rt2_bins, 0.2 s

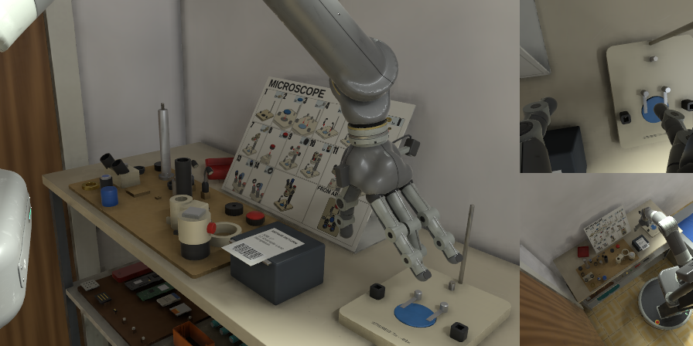R 675 102 82, 16 -5 -99, 17 -98 8, 143, tips 0 -85 176, 30 125 157, 0 82 179, -30 122 159. Base. Camera 225 -547 473, 33 88 -34, 94 -35 1

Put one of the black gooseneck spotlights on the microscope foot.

0 127 132 153 124 133 172 45 128 132 129 128 128 128 128 122 128 128 128 128 128 128 128
